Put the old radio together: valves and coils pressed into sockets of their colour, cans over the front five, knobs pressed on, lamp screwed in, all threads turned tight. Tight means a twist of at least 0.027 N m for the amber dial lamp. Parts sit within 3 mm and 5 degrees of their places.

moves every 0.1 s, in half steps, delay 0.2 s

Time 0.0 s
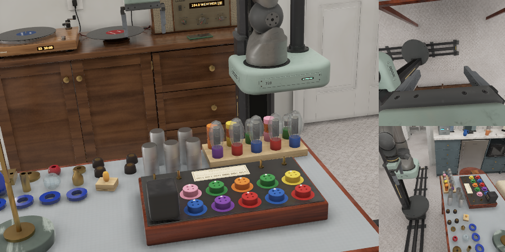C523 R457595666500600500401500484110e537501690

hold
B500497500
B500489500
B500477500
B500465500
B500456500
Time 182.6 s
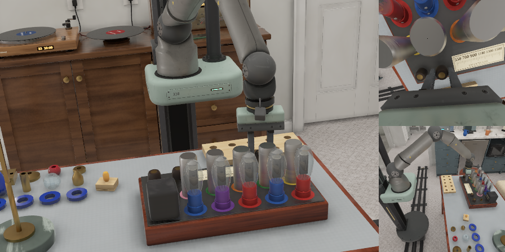C523 R536650541500600500400500502032e511540611

R500534500
R500534500
R500530500
R500512500
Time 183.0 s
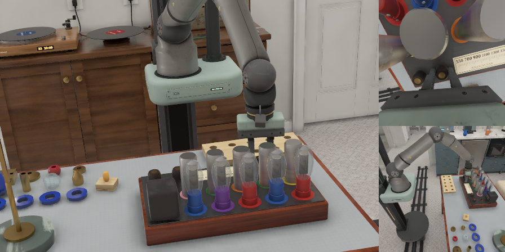C523 R536654541500600499400501502032e512542610

R500498500
R500494500
hold
hold
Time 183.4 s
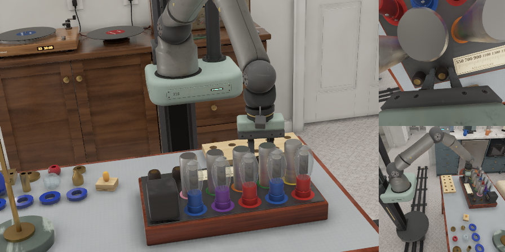C523 R536654541500600500400500502032e512542610

R500494500500500500514
hold
hold
hold
hold
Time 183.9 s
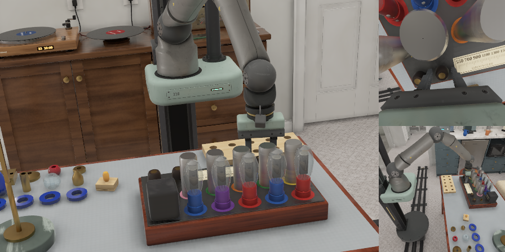C523 R536653540501600500400501502046e512542610

hold
R500474500
R492446501500498500500
R466438503500496500500
R435446505500492500497
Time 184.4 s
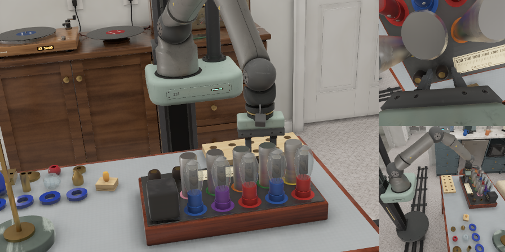C523 R536651540500600500400500502046e511541611

R413470506500490500500
R403492509500488500500
R397504508500486500500
R395504508500486500496
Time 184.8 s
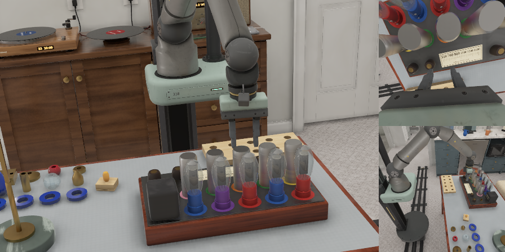C523 R523640542501600499400501497043e503532615

R395504508502488502500
R397506506502488502500
R397504508500486500500
R397504508500486500496
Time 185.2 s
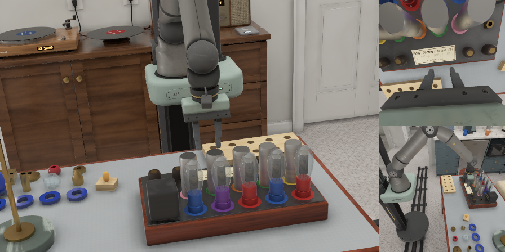C523 R500641543500600500401500487039e491528615

R397504508500488500500
R397506506500488500500
R395504506500488500500
R395504508500488502497
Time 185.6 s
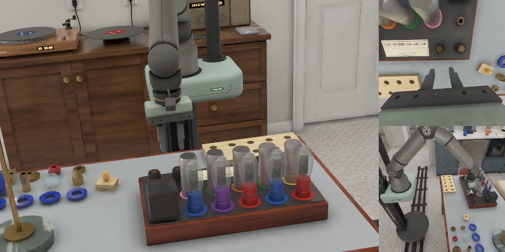C523 R477642545501600500403501476035e479527616

R397504508500488502500
R399506509500488500500
R403516507500486500500
R411528505500486500500
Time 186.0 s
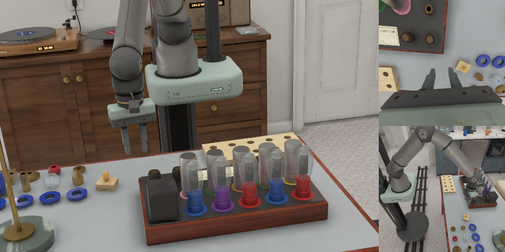C523 R454643547500600500405500467032e467528616

R442538504
R472544504500498500497
R492534501
R498520500
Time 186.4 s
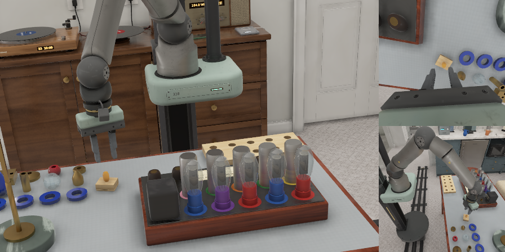C523 R436649548501600500409501459032e456532615

R500508500
hold
hold
hold
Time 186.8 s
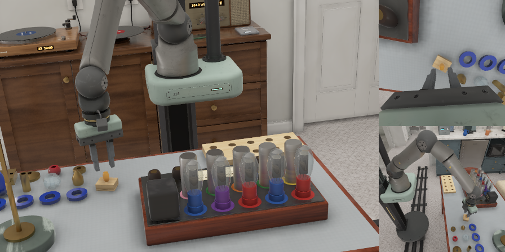C523 R435654549501600500409501459029e455535613

hold
R500514498
R502528496
R502532498
R500526500
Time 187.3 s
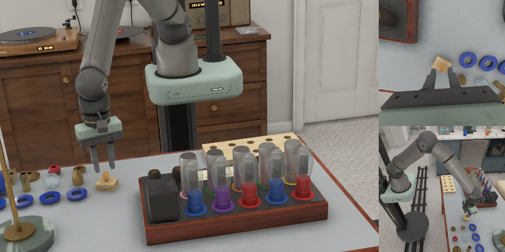C523 R435656548500600500409500459029e455536612

R498514500
R500504500
hold
R500500500500500500497
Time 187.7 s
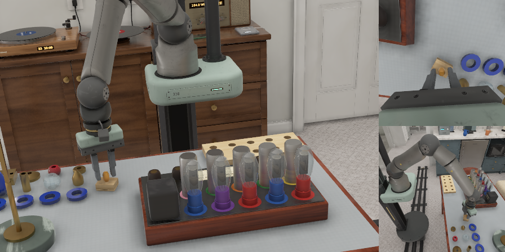C523 R435660548500600500409500459029e454539610

R500500500500500500496
hold
R500500500500500500497
hold
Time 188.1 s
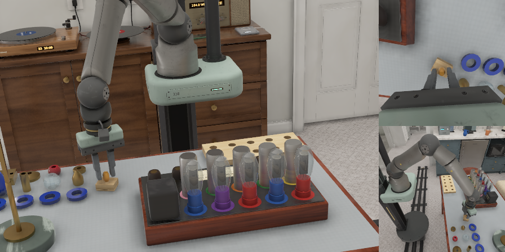C523 R435660548500600500409500459025e454539610

R500500500500500500497
hold
R500500500500500500497
hold
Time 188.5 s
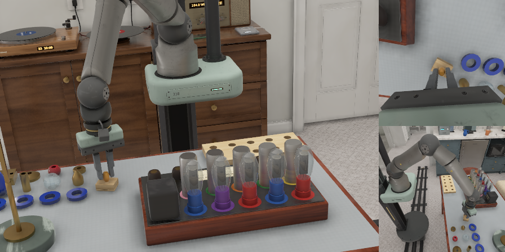C523 R435660548500600500409500459019e454539610

R500500500500500500497
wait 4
R500474500
R504446496
R515432485500496500500
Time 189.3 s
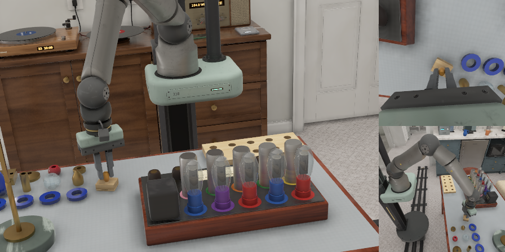C523 R435660548500600500409500459016e454539610

R528434474500490500500
R537450467502480500500
R541466463500470500500
R549476456500464500500
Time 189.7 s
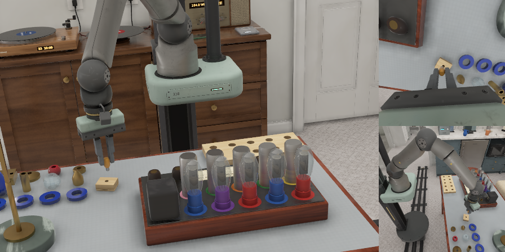C523 R438647545500600500410500456016e457533614

R556476450500464500500
R558478446500466500500
R558478446500466500500
R558476446500466500500
